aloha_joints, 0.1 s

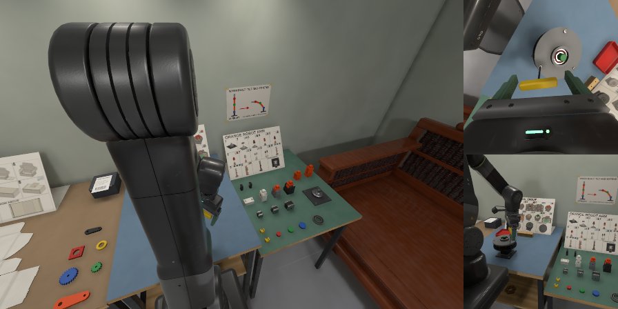R joints 11 13 120 20 43 23, 336 -60 176, 13 22 -97, 73 64 24, 98. Torso joints 482. Base. Camera -87 -30 740, 77 -27 -58, -33 -94 0
[0.185, 0.232, 2.094, 0.353, 0.757, 0.405, 0.89, 0.482, 0.000, 0.000, 0.000]

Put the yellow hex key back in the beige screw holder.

[0.234, 0.252, 2.087, 0.415, 0.768, 0.213, 0.89, 0.482, 0.000, 0.000, 0.000]
